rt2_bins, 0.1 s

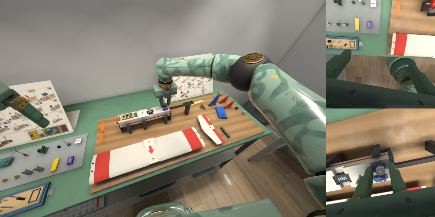R 588 -82 141, 1 0 -100, 18 -98 0, 30. L 365 342 330, 0 0 -100, 0 -100 0, 110. Base. Head -8 46. Camera 150 -11 564, 69 -10 -72, -14 -99 0

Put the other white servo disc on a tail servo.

0 128 128 131 128 128 128 184 128 128 128 128 128 128 0 128 128 128 128 128
